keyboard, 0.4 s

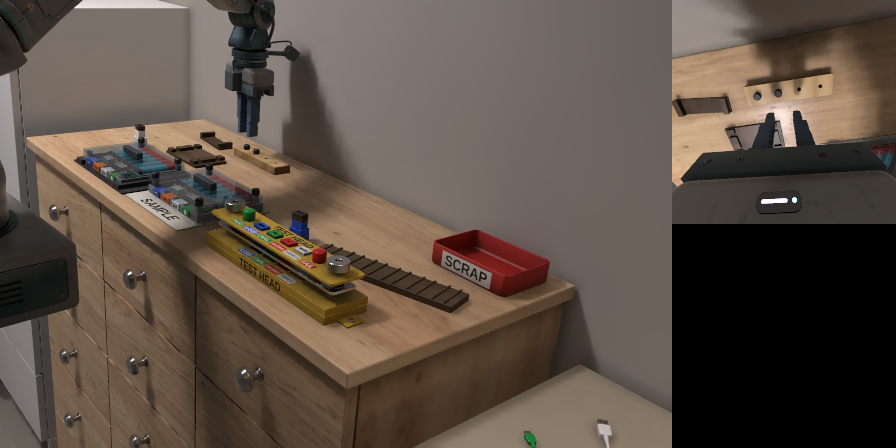R -147 364 1421, 0 100 -1, 57 0 -82, 26. Base. Camera 1336, 3 36 93, 100 -7 0

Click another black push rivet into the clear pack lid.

> d13 f13 w16
